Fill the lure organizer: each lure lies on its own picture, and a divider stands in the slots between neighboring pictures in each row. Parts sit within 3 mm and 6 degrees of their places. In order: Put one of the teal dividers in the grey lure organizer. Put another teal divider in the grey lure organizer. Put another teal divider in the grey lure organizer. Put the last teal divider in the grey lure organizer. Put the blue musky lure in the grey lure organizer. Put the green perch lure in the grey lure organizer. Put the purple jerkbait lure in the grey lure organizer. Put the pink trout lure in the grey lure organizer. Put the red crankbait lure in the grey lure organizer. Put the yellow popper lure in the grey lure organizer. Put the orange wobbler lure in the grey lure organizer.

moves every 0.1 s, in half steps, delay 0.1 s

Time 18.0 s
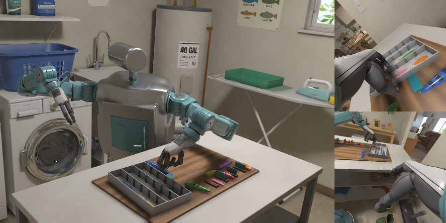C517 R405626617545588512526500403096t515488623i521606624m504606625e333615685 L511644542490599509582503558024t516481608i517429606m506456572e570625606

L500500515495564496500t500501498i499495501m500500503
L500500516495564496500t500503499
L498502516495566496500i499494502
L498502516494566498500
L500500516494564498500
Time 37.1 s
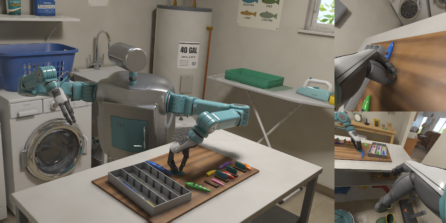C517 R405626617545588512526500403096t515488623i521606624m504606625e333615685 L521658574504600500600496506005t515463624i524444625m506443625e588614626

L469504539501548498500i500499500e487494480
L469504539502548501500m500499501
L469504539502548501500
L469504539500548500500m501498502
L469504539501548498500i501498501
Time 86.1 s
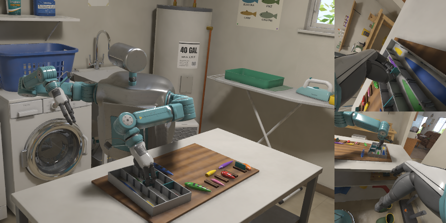C517 R405626617545588512526500403096t515488623i521606624m504606625e333615684 L493653530526596510443506582000t515461624i524448625m506448625e524603592

L500506500
hold
hold
Lt500494498i500502499m500503499
Lt500501500i500500501m500501500
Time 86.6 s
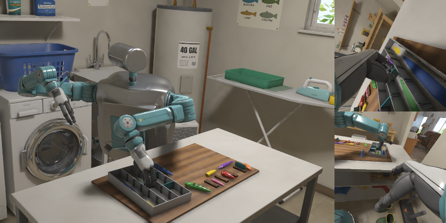C517 R405626617545588512526500403096t515488623i521606624m504606625e333615684 L493654530526596510443507582000t515461624i524448625m506448625e524603592

Li500499500m500499500
Lt500502500i500499500m500498500
Lt500502500i500497500m500497500
Lt500503500i500497500m500497500
Lt500504500i500494500m500494500
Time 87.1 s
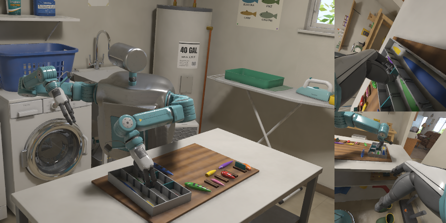C517 R405626617545588512526500403096t515488623i521606624m504606625e333615684 L493654530526596510443506582004t515464624i524445625m506445625e524603592

Lm500494500
Li500496500
hold
L500498500
L500494500
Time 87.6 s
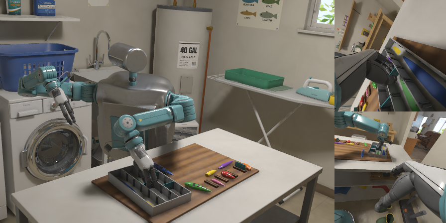C517 R405626617545588512526500403096t515488623i521606624m504606625e333615684 L493654530526596510443506582012t515467624i524440625m506439625e524603592

L500480500
L500458500
L520450512499508502500e531464508
L552456529499522504500
L586472548496536507500
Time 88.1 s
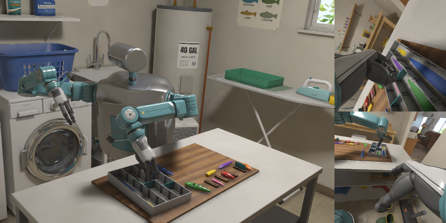C517 R404626617545588512526500403096t515488623i521606624m504606625e333615685 L498645533525596508449506586012t515467624i524440625m506439625e533597594

L608490561495544511500
L614500567496548514500
L618504570497550512500
L618504570499550512500
L616504567501550513500
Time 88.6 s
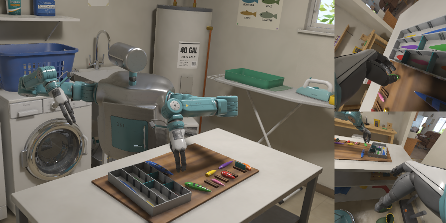C517 R405626617545588512526500403096t515488623i521606624m504606625e333615685 L530644551514599494494507600012t515467624i524440625m506439625e579604616

L619504566501550513500
L619504566503550513500
L621504566503548511500
L619502564505548512500e527576613
L619502564505550512500
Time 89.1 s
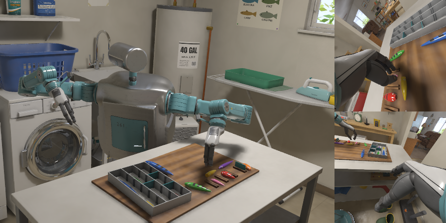C517 R405626617545588512526500403096t515488623i521606624m504606625e333615685 L561645568499600493537507593012t515467624i524440625m506439625e598624652

L616506563507550512500
L608504559508546508500
L594502551507540506500
L574502539505532505500
L554504529505524504500e499502487
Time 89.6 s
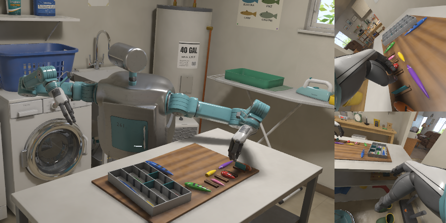C517 R405626617545588512526500403096t515488623i521606624m504606625e333615685 L585645582489599498566509574012t515467624i524440625m506439625e599631661

L533502517506516502500e499498487
L514500508e500496492
hold
hold
L499502498501500498500
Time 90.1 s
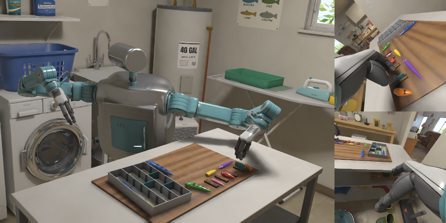C517 R405626617545588512526500403096t515488623i521606624m504606625e333615684 L587645583488599501570507571012t515467624i524440625m506439625e599631659

hold
L500502500
L501514498
L501530496
L501534496
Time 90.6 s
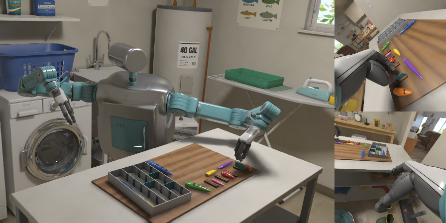C517 R405626617545588512526500403096t515488623i521606624m504606625e333615684 L587649583489599501570507571012t515467624i524440625m506439625e599631660

L501532496
L501528498
L500524500
L500514500
hold
